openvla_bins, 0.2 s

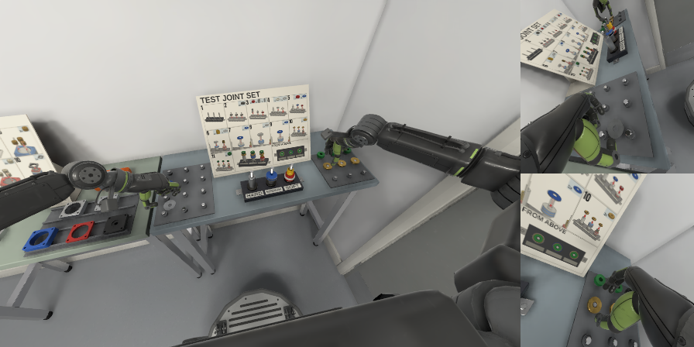R 277 -64 677, 1 67 75, 1 -75 67, 46, tips 15 16 124, 23 77 125, 6 78 125, -10 40 66, -21 39 60. L -317 92 586, 0 66 75, -78 47 -41, 31, tips 16 -15 107, 16 -79 107, 6 -44 74, -9 -40 66, -21 -39 59. Base. Head -10 48. Camera 1332, 0 -67 -75

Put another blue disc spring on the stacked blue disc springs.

128 128 128 128 128 128 124 128 128 128 128 128 128 128 128 128 128 128 128 128 128 128 130 138 139 128 128 128 82 128 128 128 128 128 128 128 128 128 128 128 128 128 128 128 128 128 128 128 128
